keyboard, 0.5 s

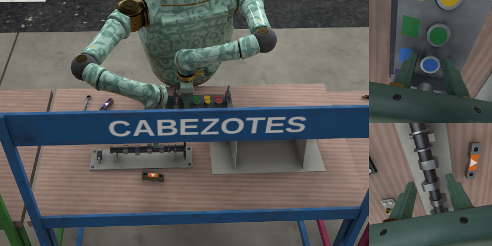R -91 1247 1176, -1 100 1, 4 1 -100, 48. L 19 1271 1403, 0 100 0, 4 0 -100, 41. Base. Camera 1359, 1 70 71, 100 -1 0

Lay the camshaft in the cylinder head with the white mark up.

R> a4 f32 w2 L> d25 r57 w3
